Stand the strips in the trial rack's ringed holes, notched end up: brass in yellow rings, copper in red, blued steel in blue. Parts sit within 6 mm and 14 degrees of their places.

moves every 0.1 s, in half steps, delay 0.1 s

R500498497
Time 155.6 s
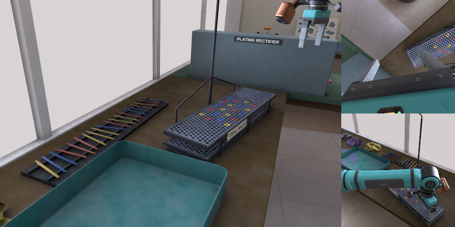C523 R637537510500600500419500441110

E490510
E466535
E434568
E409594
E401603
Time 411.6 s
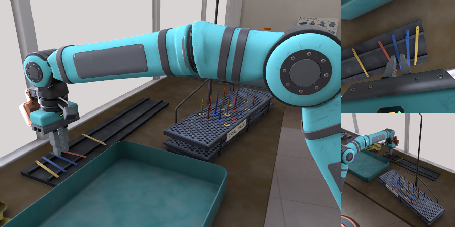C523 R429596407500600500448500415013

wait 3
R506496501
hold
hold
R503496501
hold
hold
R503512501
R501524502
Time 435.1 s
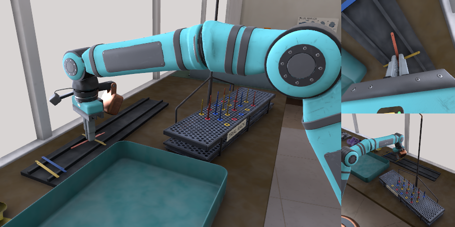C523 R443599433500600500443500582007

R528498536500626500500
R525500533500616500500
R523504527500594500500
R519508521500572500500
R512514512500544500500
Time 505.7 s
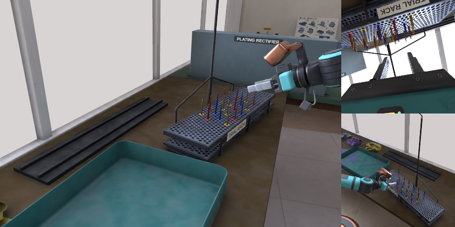C523 R567560449428541555438498421050

hold
hold
hold
hold
hold
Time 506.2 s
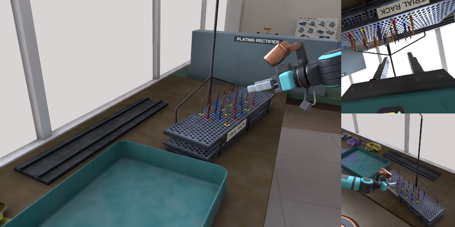C523 R567560449428541555438498421050

done
